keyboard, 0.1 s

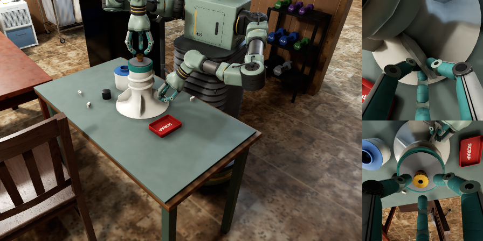R -153 511 1156, 0 100 0, 4 0 -100, 40, tips 0 -28 147, 24 14 146, -24 14 147. L -65 747 1153, -58 82 -1, -2 0 100, 0, tips 0 14 145, 5 -2 145, -4 -2 145. Base. Camera 1550, 2 61 80, 100 -3 0

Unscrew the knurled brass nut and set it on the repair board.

R> x1 L> z49
